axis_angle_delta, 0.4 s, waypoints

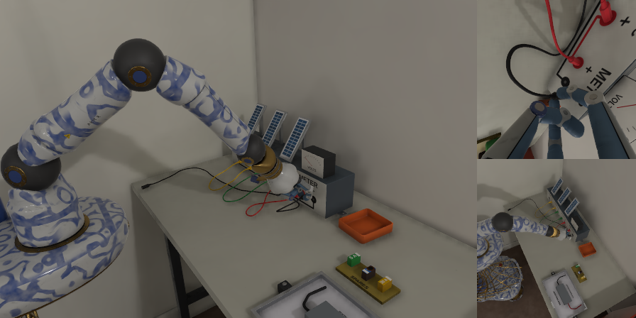R 683 -164 76, 66 -1 -75, 75 -2 66, 18, tips 0 28 100, 11 3 143, -11 2 143. Base. Camera 101 -825 579, 46 80 -40, 85 -52 -7

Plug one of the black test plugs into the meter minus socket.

position: 0.5 0.8 -2.5; rotation: 0.04 0.77 0.63 2.4; gripper: 0.3; thumb: 0.0 -0.1 -0.1; index: -1.4 -0.2 -0.8; middle: 1.4 -0.2 -0.8
base: 0.0 0.0 0.0
